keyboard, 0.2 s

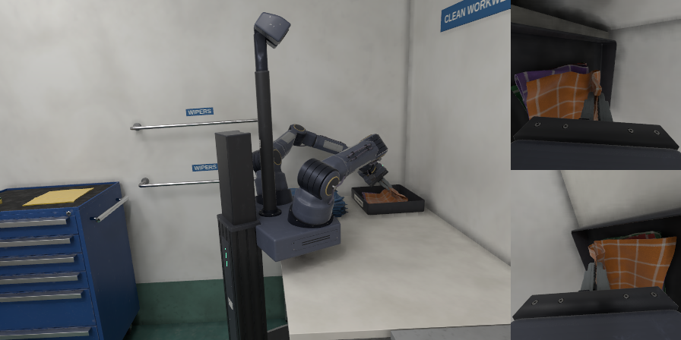R 633 499 1633, 72 69 8, -70 70 18, 3. L 643 499 1759, 71 70 -4, 70 -71 -6, 7. Base. Camera 1420, -1 22 98, 100 7 0

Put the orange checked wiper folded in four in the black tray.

R> a16 f10 w1 j3 x1 L> a16 f10 w1 j3 x2
